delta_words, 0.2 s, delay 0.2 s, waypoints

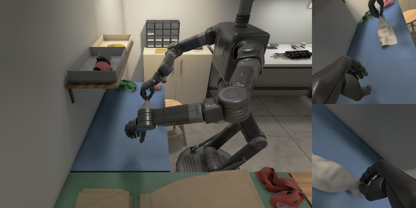R -55 651 1059, -4 100 0, -100 -4 -8, 2, tips 16 41 122, 21 57 125, 4 59 125, -12 53 122, -28 55 110. L -79 626 669, -2 100 4, 51 5 -86, 25, tips 15 -27 124, 21 -66 126, 4 -67 125, -13 -67 122, -27 -69 109. Base. Camera 1538, 0 55 84, 100 0 0

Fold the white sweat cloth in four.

R right 1 up 39 near 12 tipright 1 close 2t501507497i500495499m500496499r500500500l500500500 L right 0 ccw 1 open 1t500498500i500500500m500502500r500500500l500502500 B500500500
